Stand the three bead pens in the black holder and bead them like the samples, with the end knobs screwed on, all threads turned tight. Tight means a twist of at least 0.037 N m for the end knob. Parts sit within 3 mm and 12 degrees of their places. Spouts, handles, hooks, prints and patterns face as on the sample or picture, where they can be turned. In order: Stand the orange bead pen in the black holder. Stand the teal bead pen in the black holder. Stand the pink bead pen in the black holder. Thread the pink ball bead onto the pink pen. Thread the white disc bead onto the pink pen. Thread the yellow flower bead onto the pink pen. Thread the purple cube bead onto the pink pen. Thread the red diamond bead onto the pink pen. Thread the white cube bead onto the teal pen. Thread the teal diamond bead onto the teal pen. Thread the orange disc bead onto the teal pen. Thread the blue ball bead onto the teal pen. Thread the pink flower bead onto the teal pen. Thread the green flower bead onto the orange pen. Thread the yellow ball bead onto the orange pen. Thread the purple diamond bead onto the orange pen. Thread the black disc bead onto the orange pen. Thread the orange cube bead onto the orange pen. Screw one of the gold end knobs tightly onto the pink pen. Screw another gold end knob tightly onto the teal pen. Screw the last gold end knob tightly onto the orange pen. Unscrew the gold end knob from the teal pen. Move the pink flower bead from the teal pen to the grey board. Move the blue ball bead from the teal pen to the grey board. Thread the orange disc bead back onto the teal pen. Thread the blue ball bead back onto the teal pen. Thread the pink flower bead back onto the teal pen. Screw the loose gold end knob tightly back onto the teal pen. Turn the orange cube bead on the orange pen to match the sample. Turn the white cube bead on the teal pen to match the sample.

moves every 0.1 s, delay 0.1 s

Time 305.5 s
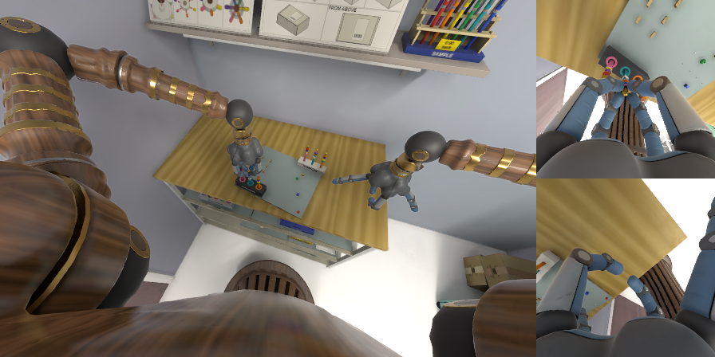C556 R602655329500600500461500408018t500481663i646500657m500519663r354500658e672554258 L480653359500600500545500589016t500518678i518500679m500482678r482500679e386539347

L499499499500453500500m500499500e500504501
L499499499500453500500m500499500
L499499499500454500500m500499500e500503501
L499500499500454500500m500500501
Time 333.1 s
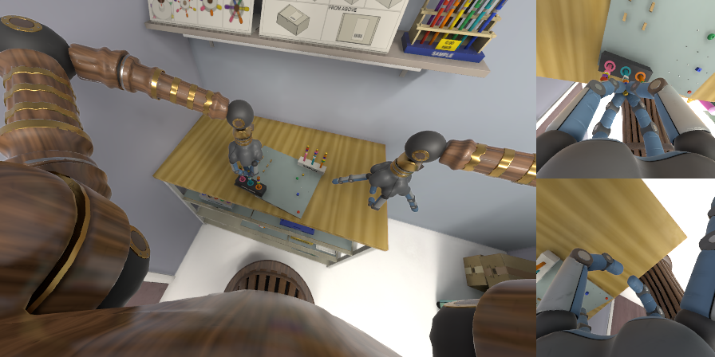C556 R602655329500600500461500408018t500481663i646500657m500519663r354500658e671554258 L480653358500600500582500557008t500514677i513500679m500486678r486501679e386539347

hold
hold
hold
hold
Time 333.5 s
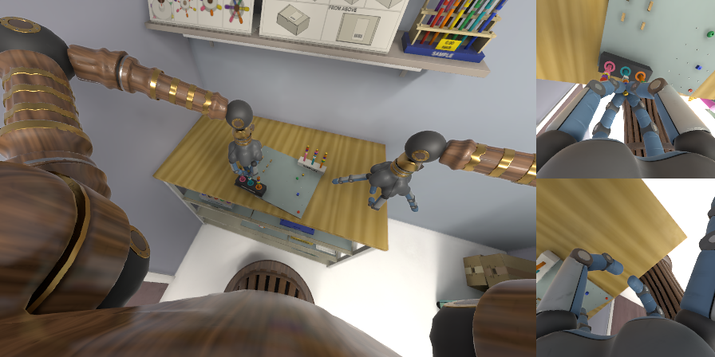C556 R602655329500600500461500408018t500481663i646500657m500519663r354500658e672554258 L480653358501600500582500558008t500514678i513500679m500486678r486501678e386539347

hold
hold
hold
hold
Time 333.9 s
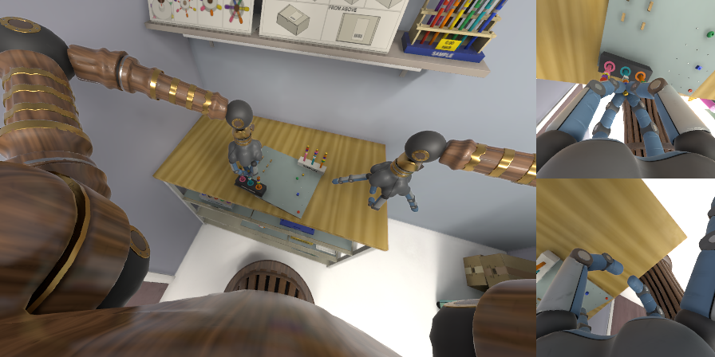C556 R602655329500600500461500408018t500481663i646500657m500519663r354500658e672554258 L480653358501600500582500558008t500514678i513500679m500486678r486501678e386539347

hold
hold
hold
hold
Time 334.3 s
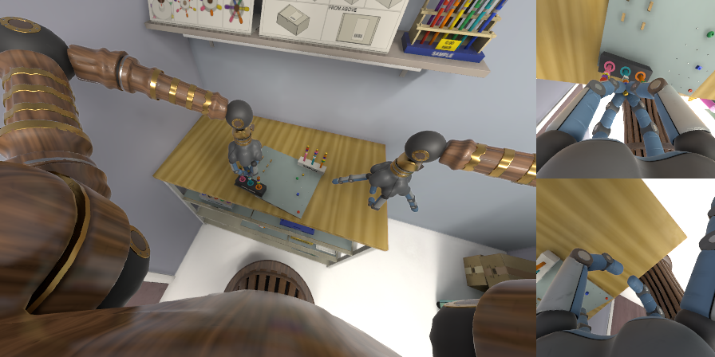C556 R602655329500600500461500408018t500481663i646500657m500519663r354500658e672554258 L480653359501600500582500558008t500514678i513500679m500486678r486501678e386539347

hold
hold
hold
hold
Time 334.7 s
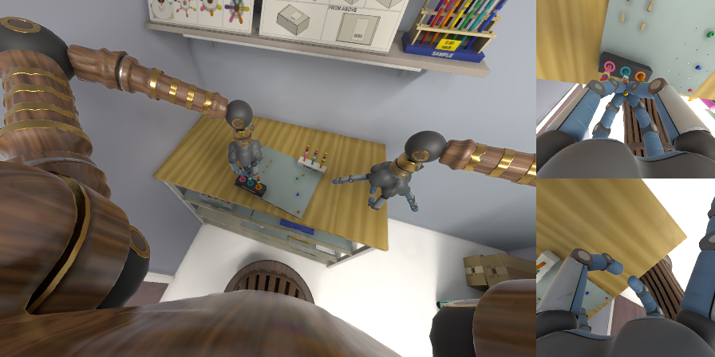C556 R602655329500600500461500408018t500481663i646500657m500519663r354500658e672554258 L480653359501600500582500558008t500514678i513500679m500486678r486501678e386539347

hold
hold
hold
Li492499495m500505497
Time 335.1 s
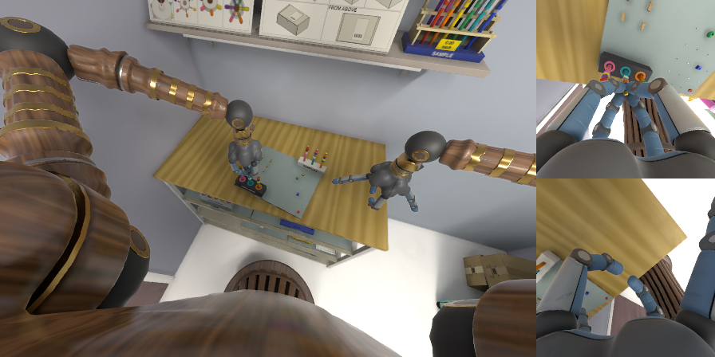C556 R602655329500600500461500408018t500481663i646500657m500519663r354500658e672554258 L480653358501600500582500558008t500514678i513500679m500486678r486501678e386539347

Lt500498499i496500498m500502499r504500498
Lt500501500i501500500m500499500r499500500
hold
Lt500502500i502500500m500499500r498500500
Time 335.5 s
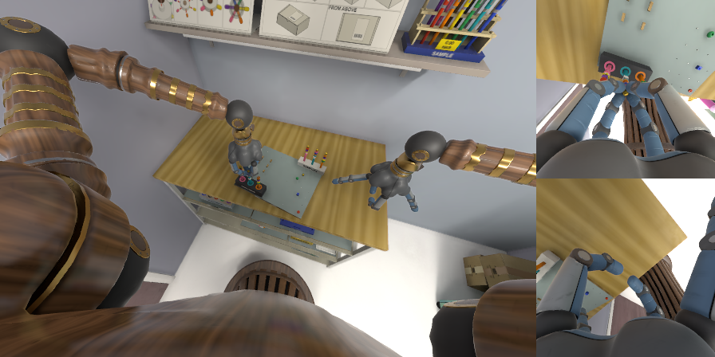C556 R602655329500600500461500408018t500481663i646500657m500519663r354500658e672554258 L480653359501600500582500558010t500515678i515500679m500485678r485501679e386539347

Lt500502500i502500500m500498500r498500500
hold
hold
Li502500500m500499500r498500500
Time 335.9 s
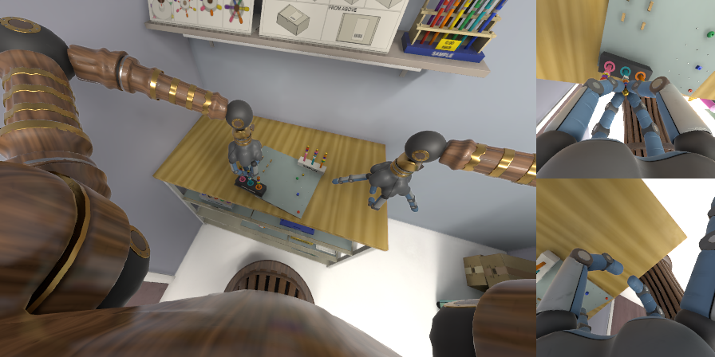C556 R602655329500600500461500408018t500481663i646500657m500519663r354500658e672554258 L480653358501600500582500558014t500517678i516500679m500483678r483501679e386539347

L500499499501488500500t500501501m500499500r498499500e504499502
L500499499501469500500
L499499499500457500500t500502501e500502501
L499499499500453500500m500499500
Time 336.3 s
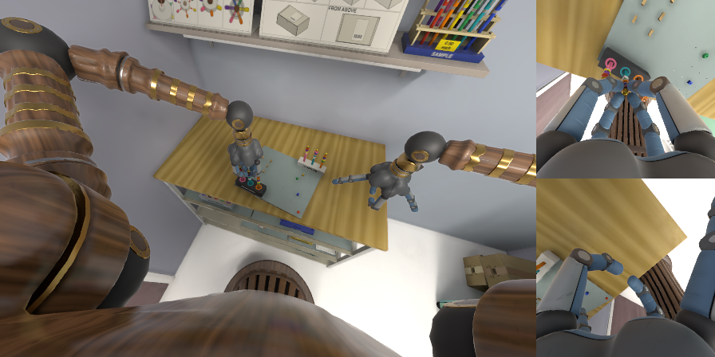C556 R602655329499600500460500408018t500481663i646500657m500519663r354500658e672554258 L480654359500600500552500585015t500518679i518500679m500482678r482500679e386539347

L499499500500453500500e500503501
L499500499500454500500
L499500499500454500500e500504501
L499499499500453500500
